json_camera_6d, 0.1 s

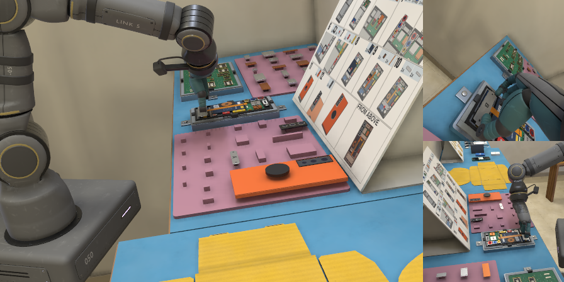R -17 -70 990, 14 90 41, -2 -41 91, 25, tips 14 14 91, 13 66 91, 5 36 63. Base. Camera 352, -14 -91 -39
{"arm": {"position": [-0.017, -0.070, 0.990], "rotation": [-0.990, 0.138, 0.037, -0.023, -0.408, 0.913], "gripper": 0.025, "thumb": [0.014, 0.014, 0.091], "index": [0.013, 0.066, 0.091], "middle": [0.005, 0.036, 0.063]}, "base": [0.000, 0.000, 0.000]}

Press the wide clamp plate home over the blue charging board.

{"arm": {"position": [-0.018, -0.065, 0.993], "rotation": [-0.989, 0.141, 0.032, -0.029, -0.405, 0.914], "gripper": 0.025, "thumb": [0.014, 0.013, 0.091], "index": [0.013, 0.066, 0.091], "middle": [0.005, 0.036, 0.063]}, "base": [0.000, 0.000, 0.000]}
